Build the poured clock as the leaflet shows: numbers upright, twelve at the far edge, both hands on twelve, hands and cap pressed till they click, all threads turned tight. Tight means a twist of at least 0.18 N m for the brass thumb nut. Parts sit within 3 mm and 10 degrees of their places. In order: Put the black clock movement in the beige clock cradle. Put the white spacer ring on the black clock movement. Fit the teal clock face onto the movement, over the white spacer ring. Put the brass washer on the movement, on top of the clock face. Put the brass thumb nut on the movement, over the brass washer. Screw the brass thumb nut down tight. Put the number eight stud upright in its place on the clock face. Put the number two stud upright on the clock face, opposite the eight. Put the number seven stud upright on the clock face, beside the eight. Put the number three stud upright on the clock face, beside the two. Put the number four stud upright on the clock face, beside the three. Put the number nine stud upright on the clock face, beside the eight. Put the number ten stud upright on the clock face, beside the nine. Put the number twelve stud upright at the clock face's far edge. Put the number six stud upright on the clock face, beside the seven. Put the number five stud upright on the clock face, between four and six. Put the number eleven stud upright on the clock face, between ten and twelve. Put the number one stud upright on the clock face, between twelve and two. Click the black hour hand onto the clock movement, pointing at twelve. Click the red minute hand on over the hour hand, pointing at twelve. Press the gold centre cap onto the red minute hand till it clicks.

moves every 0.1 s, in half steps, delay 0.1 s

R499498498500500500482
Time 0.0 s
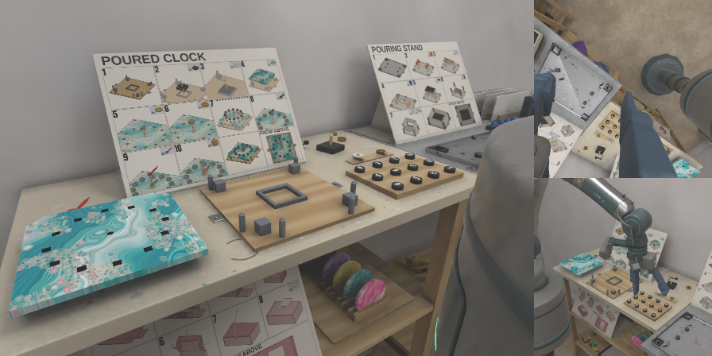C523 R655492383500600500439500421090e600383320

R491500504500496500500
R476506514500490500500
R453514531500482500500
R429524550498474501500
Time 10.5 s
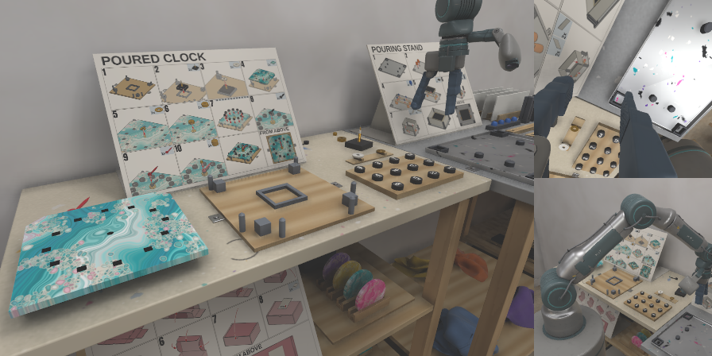C523 R620549467506600494570491429072e620430393

hold
hold
hold
hold
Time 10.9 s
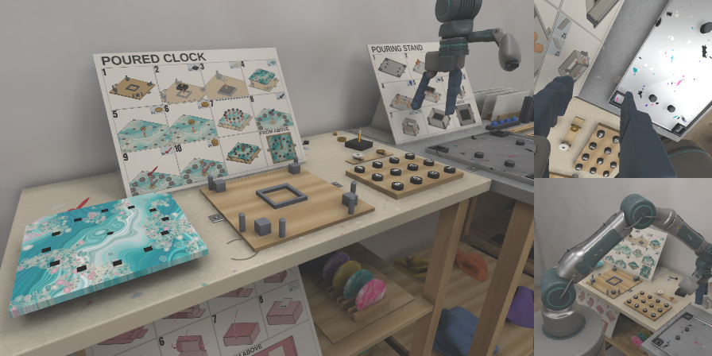C523 R620549468506600494570491429072e620430393

R482496489500514500500
R457494481500534500500
R422490468500560500500
R394490462500580500500
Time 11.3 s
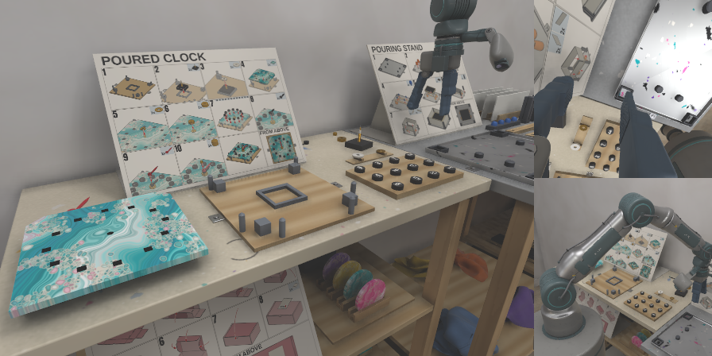C523 R614548465505600493556491418072e618429393

R378496467500592500500
R374504478500598502500
R374510490500598502500
R376516507500598502500
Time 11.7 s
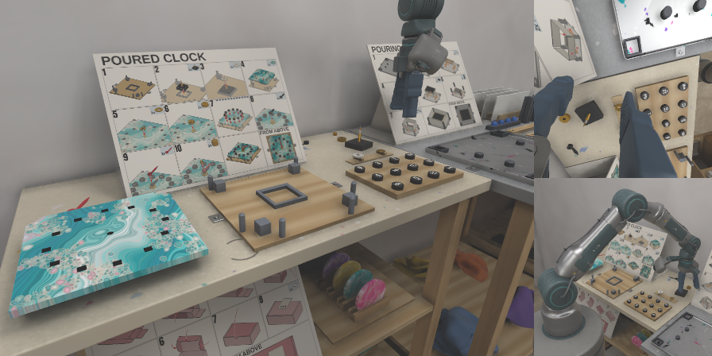C523 R588549459500600491491491401072e607428390

R387524531501594502500
R401530549501586502500
R426524547501566504500
R452516533501542502500
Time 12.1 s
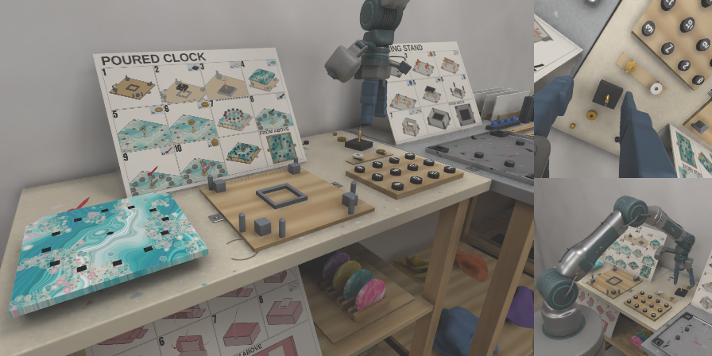C523 R565554466495600493432491427072e596437394

R478506515503520503500
hold
hold
R502496500
